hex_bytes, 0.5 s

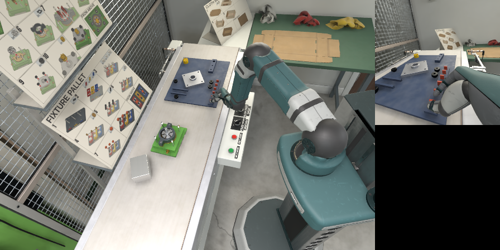R 15 1037 957, -69 69 24, 33 0 94, 6, tips 15 32 125, 15 62 126, 6 44 74. Base. Camera 1077, -10 79 60, 99 12 0

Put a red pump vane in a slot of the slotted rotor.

7D57F882E80B7FE7FEFEB7FF84E80080F7B2800800800800800800800
